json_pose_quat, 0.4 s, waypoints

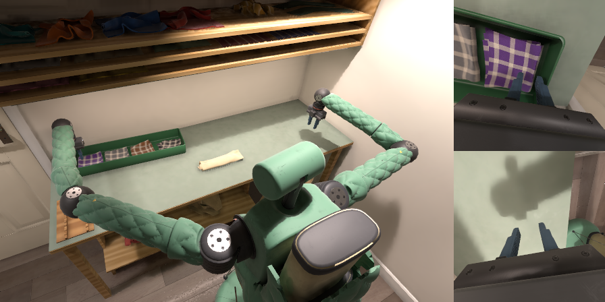R 601 -667 133, 0 0 -100, -100 -7 0, 39. L 950 675 69, 0 0 -100, 9 100 0, 26. Base. Camera -263 420 1045, 64 -36 -68, -45 -89 4
{"right": {"position": [0.601, -0.667, 0.133], "rotation": [0.000, 0.733, -0.680, -0.002], "gripper": 0.039}, "left": {"position": [0.950, 0.675, 0.069], "rotation": [0.001, -0.045, -0.999, -0.001], "gripper": 0.026}, "base": [0.000, 0.000, 0.000]}

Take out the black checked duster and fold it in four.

{"right": {"position": [0.601, -0.667, 0.132]}, "left": {"position": [0.949, 0.660, 0.118], "rotation": [0.002, -0.045, -0.999, -0.001], "gripper": 0.030}}
